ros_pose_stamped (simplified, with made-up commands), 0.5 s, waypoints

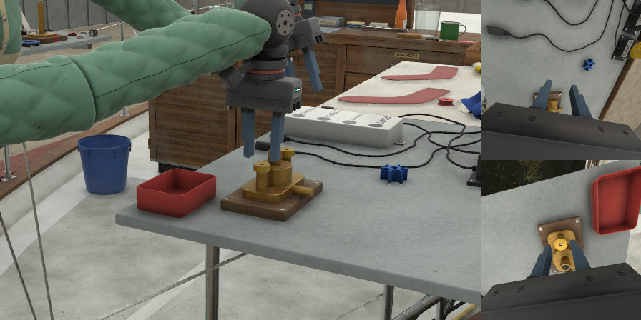R 744 -59 100, 0 0 -100, -99 12 0, 36. L 752 186 160, 36 -4 -93, 92 -19 36, 36. Camera 1071 -1118 424, -31 90 -29, 94 33 2
right_pose: {position: {x: 0.7444, y: -0.0591, z: 0.1003}, orientation: {x: 0.665, y: -0.747, z: -0.001, w: 0.002}}
right_gripper: {position: 0.0355}
left_pose: {position: {x: 0.7523, y: 0.1861, z: 0.1597}, orientation: {x: 0.759, y: 0.625, z: 0.128, w: 0.130}}
left_gripper: {position: 0.0355}

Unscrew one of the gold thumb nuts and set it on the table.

right_pose: {position: {x: 0.7444, y: -0.0590, z: 0.0803}, orientation: {x: 0.630, y: -0.776, z: 0.000, w: 0.003}}
right_gripper: {position: 0.0000}
left_pose: {position: {x: 0.7532, y: 0.1858, z: 0.1602}, orientation: {x: 0.759, y: 0.625, z: 0.127, w: 0.130}}
